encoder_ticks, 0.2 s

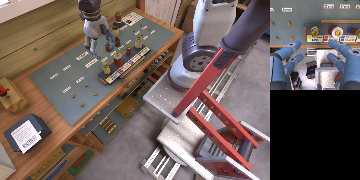R joints -32 7 123 0 50 122, 631 213 1035, -1 0 -100, 0 -100 0, 60, tips 19 -38 147, 18 38 147, -18 38 147, -18 -38 147. Torso joints 402. Base. Camera 237 460 1444, 31 -38 -87, -77 -64 1
1689,2132,3442,2050,2622,3431,60,19,-38,147,18,38,147,-18,38,147,-18,-38,147,402,0,0,2048

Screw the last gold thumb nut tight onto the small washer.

1689,2129,3437,2050,2632,3431,60,19,-38,147,18,38,147,-18,38,147,-18,-38,147,402,0,0,2048
